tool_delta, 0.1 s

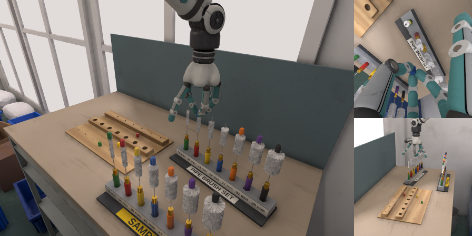R 73 279 569, 0 100 1, 74 0 -68, 8, tips 0 -12 146, 100 -33 140, 7 9 146, -7 10 146, -89 -29 145. Base. Camera 517, 1 47 88, 100 -2 0

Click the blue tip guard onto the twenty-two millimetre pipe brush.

R512548488499500501492t500509495i500500500m495494496r505494496l500500500 B500500500
